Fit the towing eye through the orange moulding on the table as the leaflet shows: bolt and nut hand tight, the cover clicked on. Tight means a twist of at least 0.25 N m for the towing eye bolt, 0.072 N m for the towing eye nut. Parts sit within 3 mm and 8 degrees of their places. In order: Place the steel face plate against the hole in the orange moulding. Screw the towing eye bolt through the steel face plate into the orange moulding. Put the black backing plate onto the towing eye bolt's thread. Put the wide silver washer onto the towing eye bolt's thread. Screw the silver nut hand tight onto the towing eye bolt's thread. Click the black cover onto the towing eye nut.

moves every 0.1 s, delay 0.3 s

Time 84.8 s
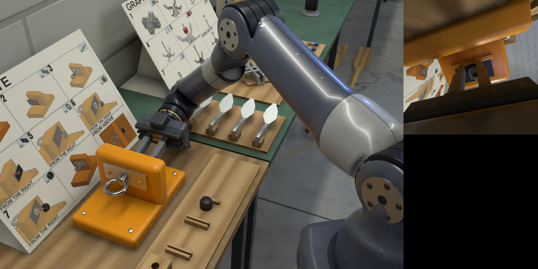C536 R467650426460521411591499458025e522575430

hold
R500499499
R501499499
R505499497
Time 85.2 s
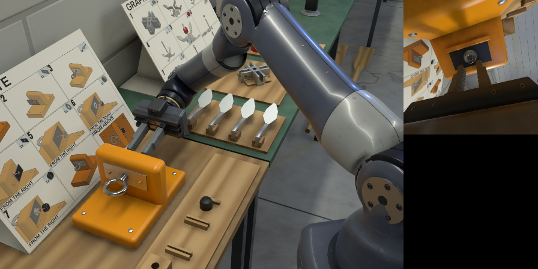C536 R466643426459522411591499458024e523570429

R509502496
R507518497
R502531500
R498525501
R494506502
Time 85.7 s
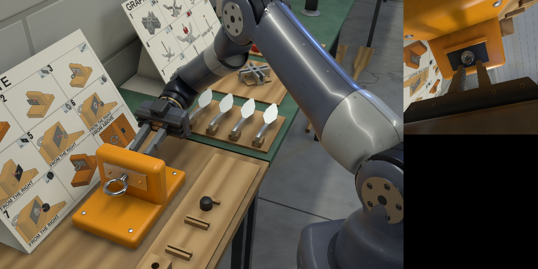C536 R468644425459521411591499458025e523571429

R494483500
R498468498
R503473497
R507492496
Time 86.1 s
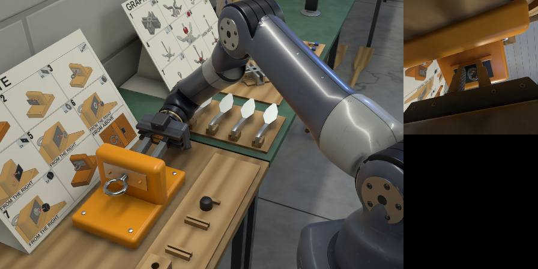C536 R467652426459521411591499458025e522575430

R506517497
R502531500
R498525501
R495506502
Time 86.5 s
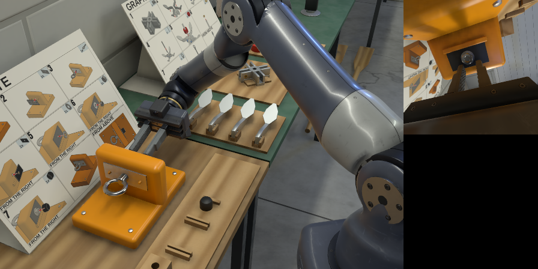C536 R468645425459522411591499458025e523570429

R494482501
R499468498
R502474496
R506492496
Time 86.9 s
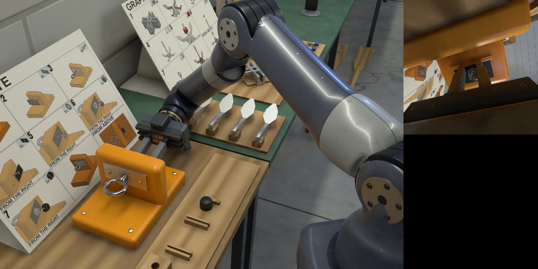C536 R467652426460521411591499458025e522575430

R506516498
R502531500
R499527501
R495506502
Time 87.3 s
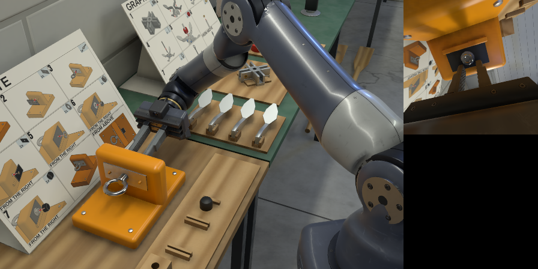C536 R468644425459522411591500458025e523570429

R494482501
R498468498
R502475497
R506494497
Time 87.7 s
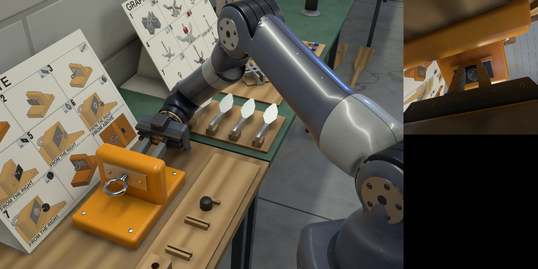C536 R467652425459521411591499458025e522575430

R506515498
R502525500500500501500
R498520501502499505500
R495507502505500509500
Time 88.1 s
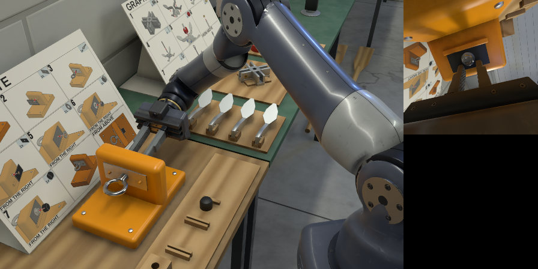C536 R468645424459522411591499458025e523570429

R497495500507500513500
R502488497508500518500
R503490498513500530500
R501496499518500539500
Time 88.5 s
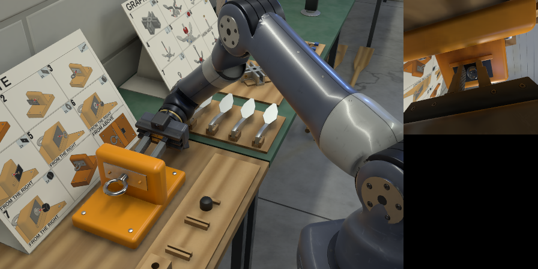C536 R466651425457522412590510458024e522574430

R500499499512500527500
hold
R501500500501500501500
R501500500501500500476
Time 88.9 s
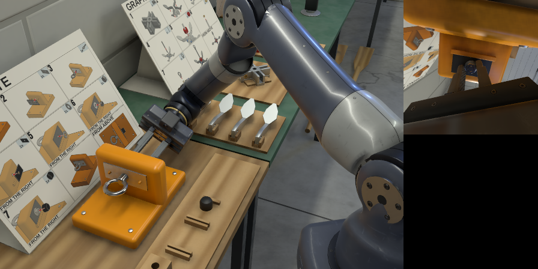C536 R467648425448518416575557466024e525570430

hold
R500499499
hold
R501500499498500497500
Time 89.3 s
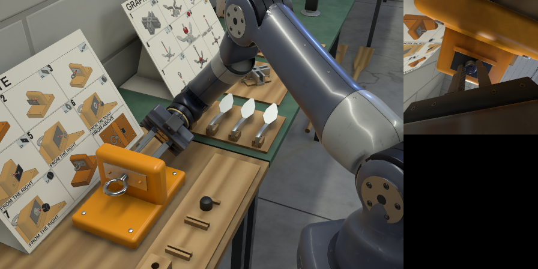C536 R467648425447518417573560467020e525570430

R501500499492500482500
R501500499487500470500
R501500498490500477500
hold
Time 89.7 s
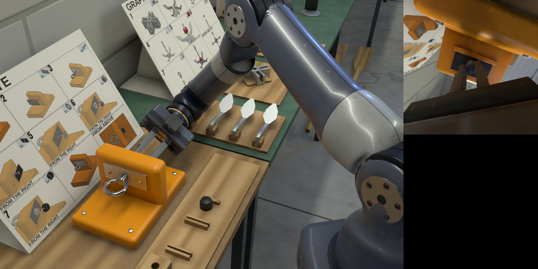C536 R467648425448518416576555465019e524570430

hold
hold
R501499499500500499514
R501499499500500499512
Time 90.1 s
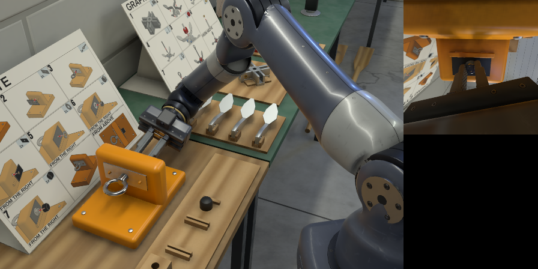C536 R467649425453521414587529460018e524571430

R500499499
hold
hold
hold
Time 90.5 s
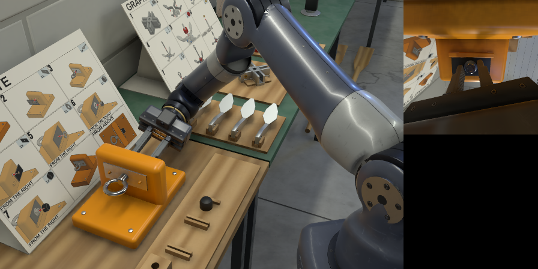C536 R467649425453521414587528460030e524571429

R504497506
R507494512501500500510
R510494511506501497500
R512495505513502493500
R514495500516503491500
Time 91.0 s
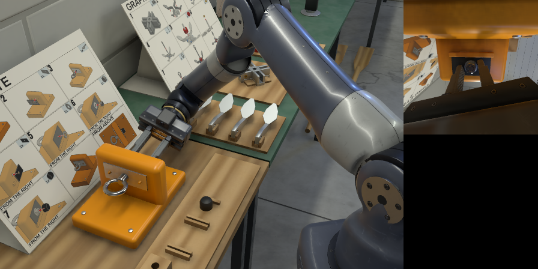C536 R468648427453521414587528460030e525570430

R514496497516503491500
R514498496516502491500
R513499495516502490500
R513500494517503490500
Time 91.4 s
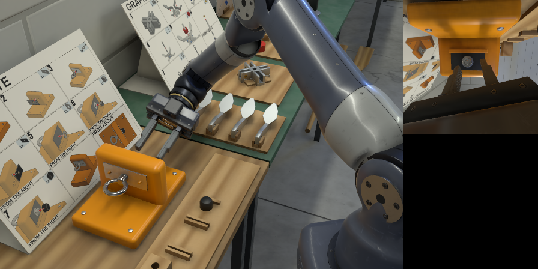C536 R473646429454541422589527462040e530556425

R513500493516503491500
R514501493516502491500
R513502493516502491500
R512502492516503491500
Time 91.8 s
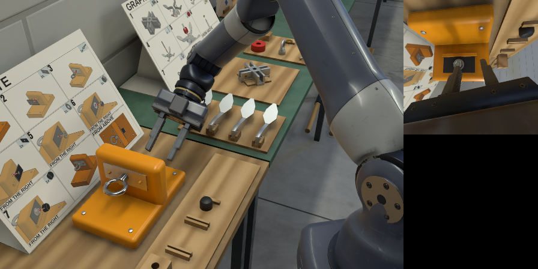C536 R479646427459565437591523464040e533541415

R512502492516503491500
R512502492516502491500
R512503492516502490500
R511503492516503490500
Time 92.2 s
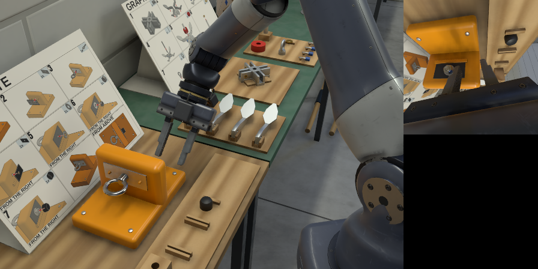C536 R484647424467583456592519465040e536531404

R511503491516503491500
R512503491517503491500
R512504492516503490500
R511504492516503490500
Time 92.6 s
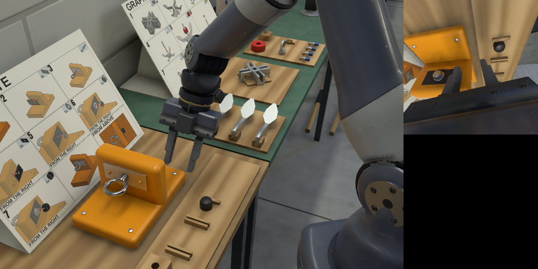C536 R489648420478595479593514466040e537524393

R510504492516502491500
R510504491516502491500
R510505491516503491500
R510505492516503491500
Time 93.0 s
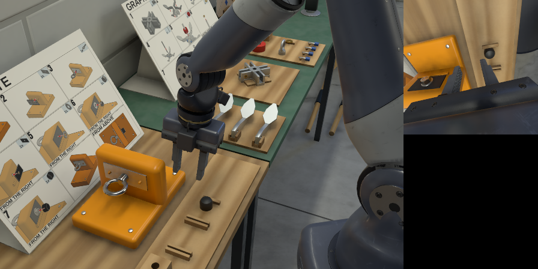C536 R494650417492600504593509465040e536521384

R510505493516503491500
R509506494517503490500
R508507495516503491500
R507507496516503491500
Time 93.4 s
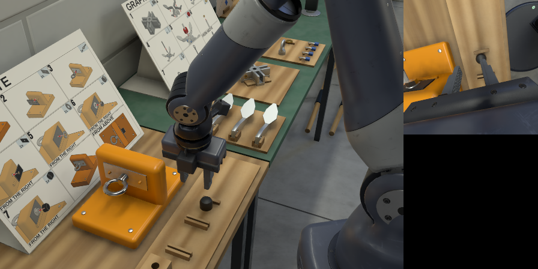C536 R498652413506596528593505463040e530521377

R505506498516503492500
R503506500513503493500
R503505501509502495500
R502502501505501497500
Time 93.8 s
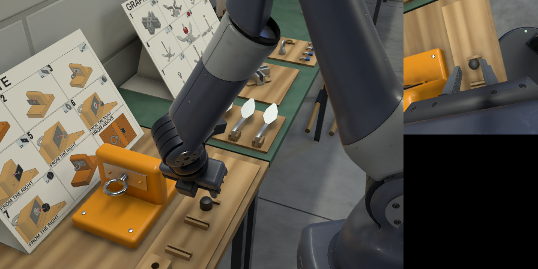C536 R501655410520585549592501460040e518527372

R501500500
hold
hold
hold
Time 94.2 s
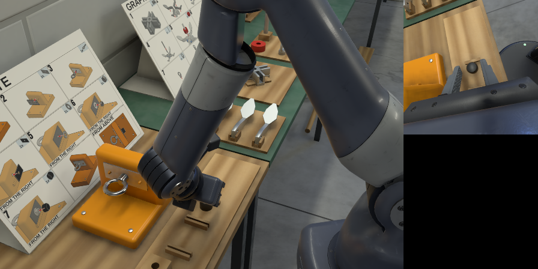C536 R502657410527577558591500458040e513531370

hold
hold
R501500501
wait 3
R501507502
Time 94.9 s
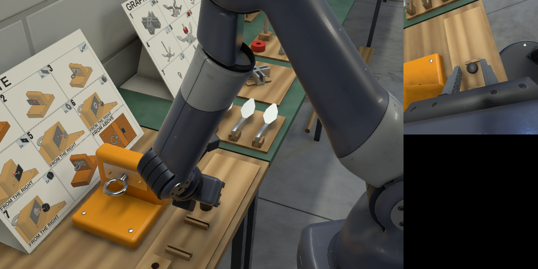C536 R502657411527577558591500458040e513531370

R502514504
R502516504
R502513504
R501509503
R501506502
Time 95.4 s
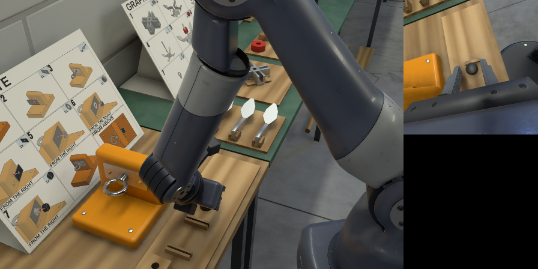C536 R502662412527577558591500458040e509535372

R501503501
R501501500
hold
hold
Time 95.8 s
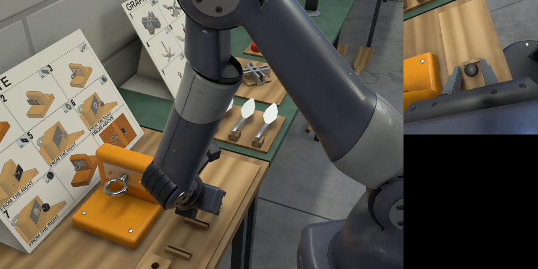C536 R503665413527577558591500458040e507537373

R501499500500500501460
hold
R500500500500500500500
R500500500
hold
